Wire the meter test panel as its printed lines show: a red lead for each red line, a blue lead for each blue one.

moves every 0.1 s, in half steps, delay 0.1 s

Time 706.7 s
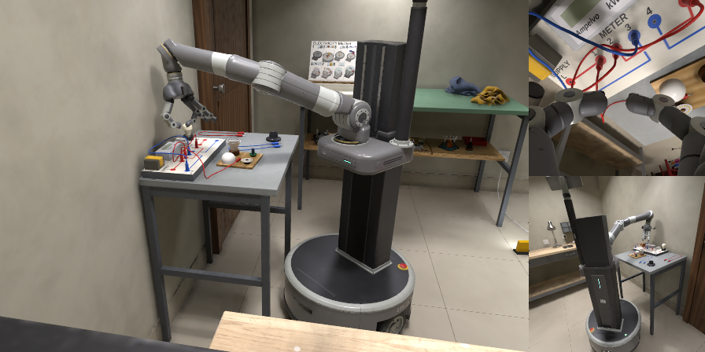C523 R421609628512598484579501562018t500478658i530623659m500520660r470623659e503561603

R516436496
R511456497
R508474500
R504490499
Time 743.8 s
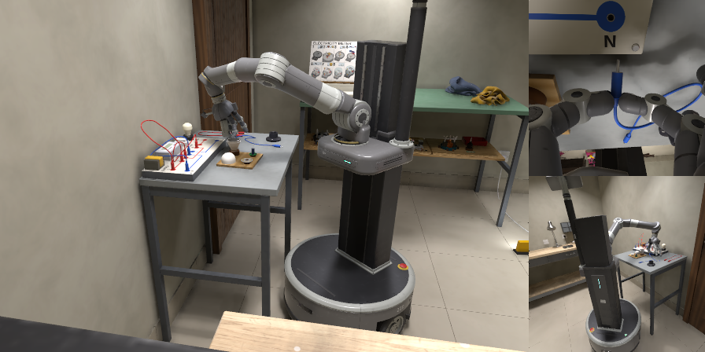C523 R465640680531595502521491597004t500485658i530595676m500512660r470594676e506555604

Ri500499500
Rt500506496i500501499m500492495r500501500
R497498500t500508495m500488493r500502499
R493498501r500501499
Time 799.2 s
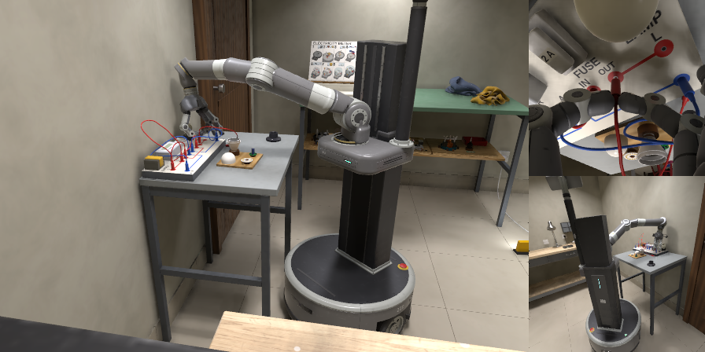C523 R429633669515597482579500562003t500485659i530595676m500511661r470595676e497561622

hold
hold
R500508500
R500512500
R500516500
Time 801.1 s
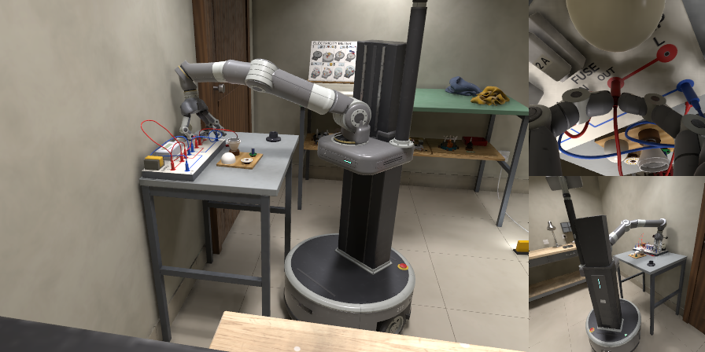C523 R429636669515597482579500562005t500484658i530612667m500512659r470610668e497563622

R500478500i500511491
R500460500t500498500m500503501
R500444500r500503497
R500428500
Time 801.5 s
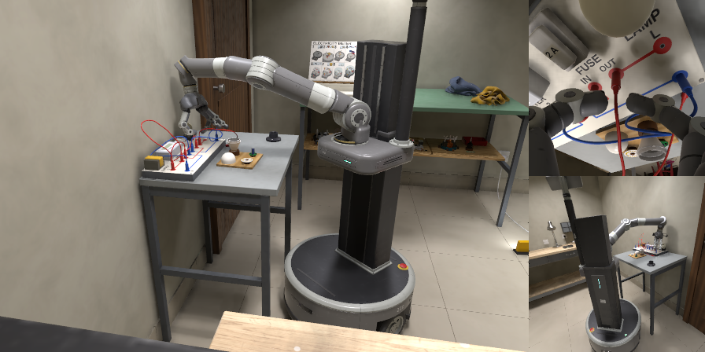C523 R429628669514597482579500562019t500478658i530624657m500520660r470622659e499559623

R500420500m500499500
R503428500r500504497
R507444502501498501500
R521466505505492509500r500502498e523472469
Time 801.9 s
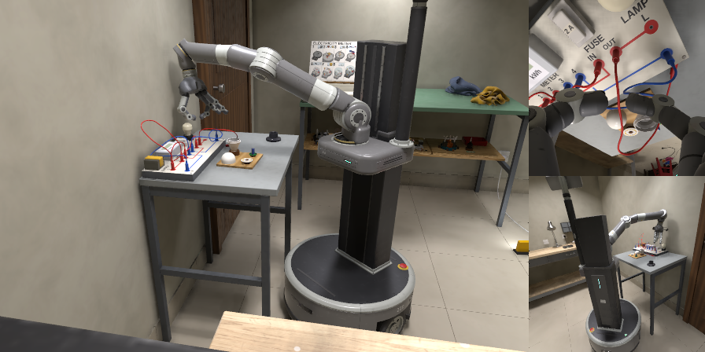C523 R429613669514598483579500562018t500479658i530625657m500519660r470624658e501554627

R541482508511486514500
R558492511517482517500
R567498516521480519500
R572504517522480520500
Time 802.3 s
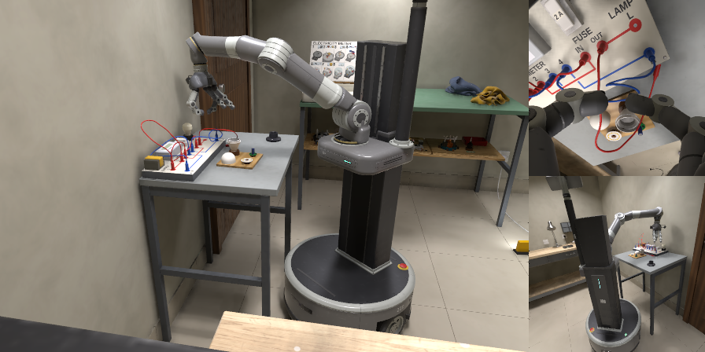C523 R439610672504600493571502570018t500479658i530625657m500519660r470625657e509545615

R576512519525478520500
R579522519528478521500e579470417
R567540516525482518500
R552556511520486512500
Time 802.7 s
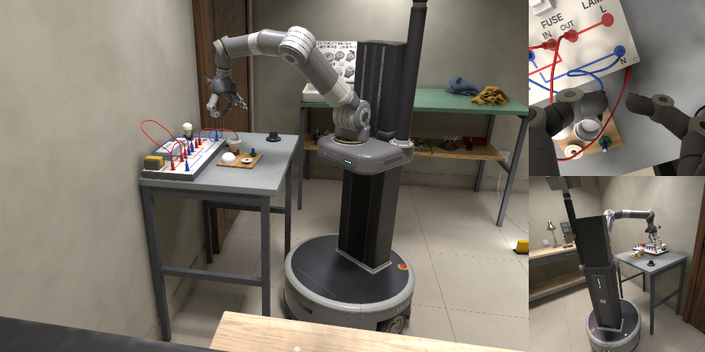C523 R455614676487599510558499581018t500479658i530625657m500519660r470625657e526535597

R530570508513490505500
R511578503507496502500
R501572501
R500560500
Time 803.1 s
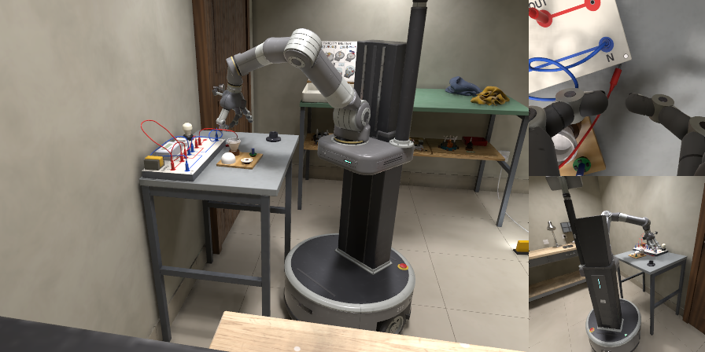C523 R460630677482597517553495585018t500479658i530625657m500519660r470625657e530536589

R500540500
R500524500
R501512499
hold
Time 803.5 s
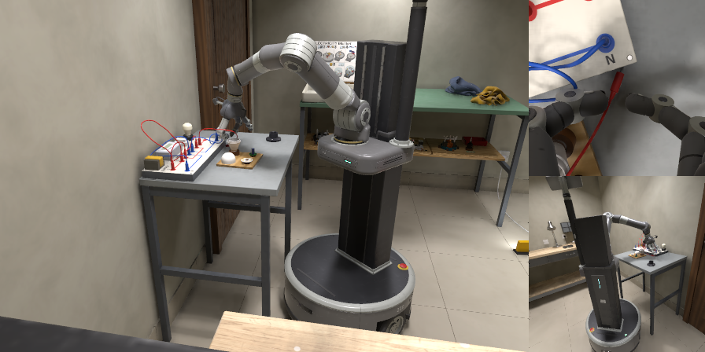C523 R460638677482597517553495584018t500479658i530625657m500519660r470625657e527540589

R500500500
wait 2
R500508500504500502500
R501520499507498504500
R500526497508498506500
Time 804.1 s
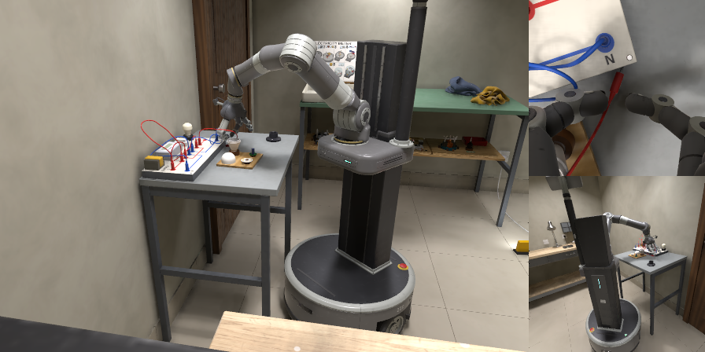C523 R460639677482597518553494584018t500479658i530625657m500519660r470625657e527540588

R501526501508500506500
R500526500
R501524499
R501518501
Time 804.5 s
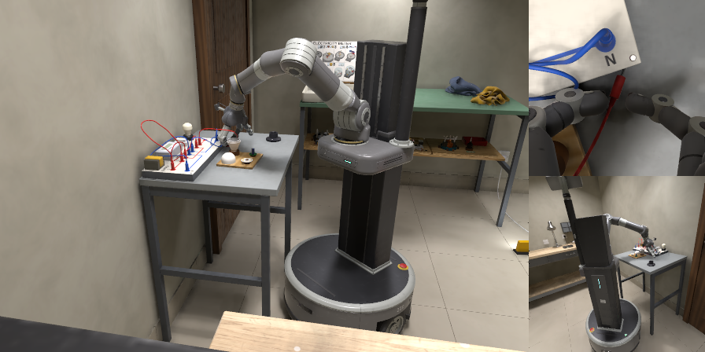C523 R460644677478595523553492584018t500479658i530625657m500519660r470625657e527543585

R500514500
R500508500
hold
hold
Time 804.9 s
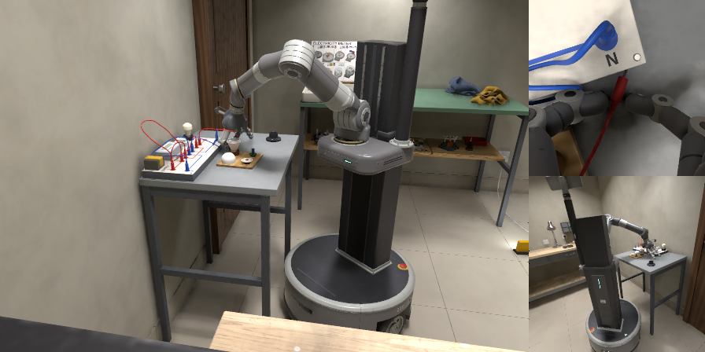C523 R460648677478595523553492584018t500479658i530625657m500519660r470625657e526544585

R500500500t500502500m500497500
Rt500505500m500495500
Rm500495500
Rt500505500m500495500
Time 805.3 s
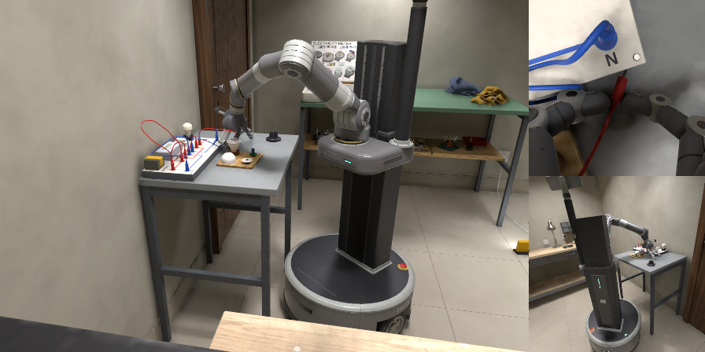C523 R460648677478595523553492584012t500481658i530625657m500516660r470625657e526544585

Rt500504500m500495500
Rt500500499i500499501m500497498r500499501
Rt500503498i500495504m500492496r500495504
Rt500505497i500493506m500489494r500493506
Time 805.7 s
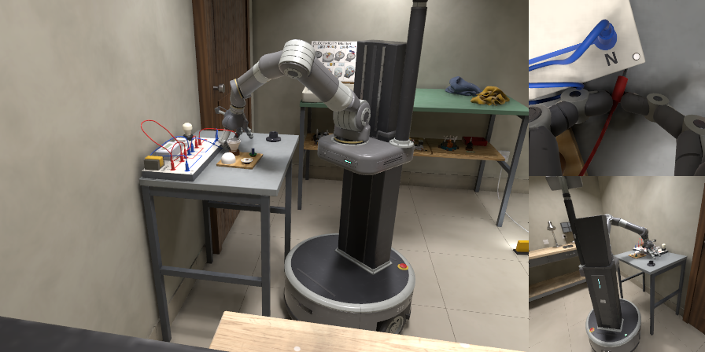C523 R460647677478595523553492584008t500483658i530624657m500514661r470624657e526544585

Rt500506497i500492506r500493506
Ri500492506r500492506
Ri500492506r500492506
Ri500492505r500492506
